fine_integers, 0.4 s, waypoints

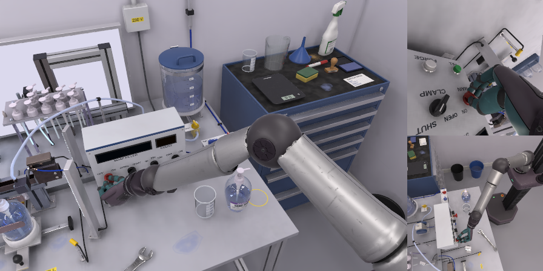R 696 459 1021, 94 28 -20, -33 62 -71, 4, tips 15 37 124, 25 56 126, 6 56 124, -10 42 60, -21 41 54. Camera 29 418 1756, 69 -28 -67, -37 -93 0
69569,45853,102087,-9325,15258,-3766,383,1484,3720,12369,2487,5562,12613,602,5645,12437,-984,4151,5964,-2141,4096,5377

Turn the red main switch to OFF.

69795,45716,102233,-10206,14853,-4645,0,1739,5164,11921,2197,4415,12226,558,5051,12145,-990,4200,5827,-2127,4117,5139
